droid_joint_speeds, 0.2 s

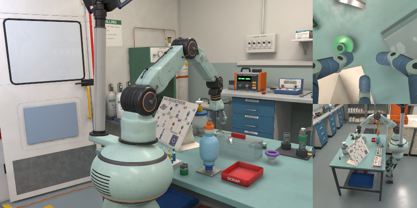R joints -2 46 78 -1 41 158, 634 24 928, 16 0 -99, -90 -42 -15, 38, tips 0 -27 147, 23 13 146, -23 13 146. Torso joints 311. Base. Camera -758 -821 1342, 71 69 -18, 69 -72 -3

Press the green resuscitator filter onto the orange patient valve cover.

[-0.21, 0.85, -1.42, -0.01, 1.03, -0.09, 0.73, 0.000, 0.000, 0.000, 0.000, 0.000, 0.000, 0.000, 0.000, 0.000, 0.000, 0.000, 0.000, 0.00]
